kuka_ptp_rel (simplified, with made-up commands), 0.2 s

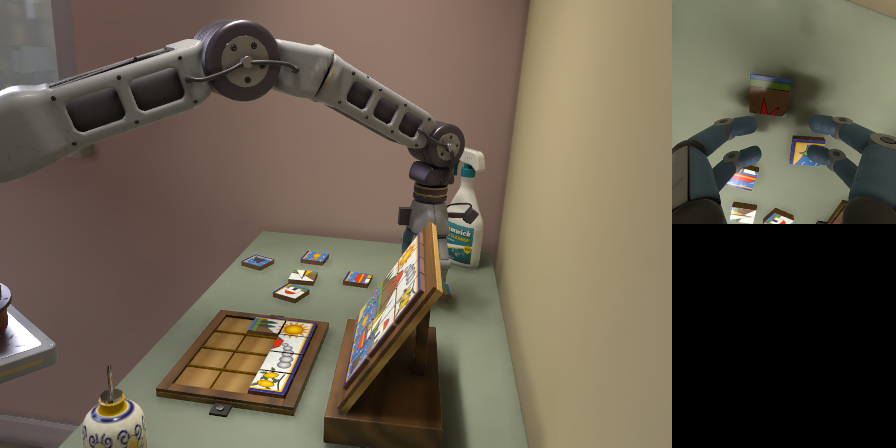R joints 20 64 52 0 64 109, 999 -260 813, -1 1 -100, -63 -77 0, 50, tips 18 -33 132, 18 33 132, -18 33 132, -18 -33 132. Torso joints 371. Base. Camera 142 -841 1242, 69 65 -31, 69 -72 4

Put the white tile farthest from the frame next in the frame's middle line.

PTP_REL {A1 -0.23, A2 5.84, A3 -11.39, A4 -0.14, A5 5.18, A6 5.99}
GRIP(50.7)
